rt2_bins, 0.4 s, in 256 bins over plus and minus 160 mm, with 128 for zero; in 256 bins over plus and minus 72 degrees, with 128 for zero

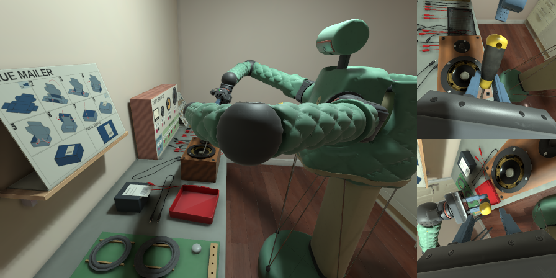R 589 -50 1155, 23 62 -75, -26 -70 -66, 56. L 617 26 1069, -25 -66 -70, -94 35 0, 26. Base. Camera 495 952 1443, 13 -91 -40, -99 -14 1

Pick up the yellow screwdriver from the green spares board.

0 135 146 107 129 128 129 125 128 128 128 128 128 128 254 128 128 128
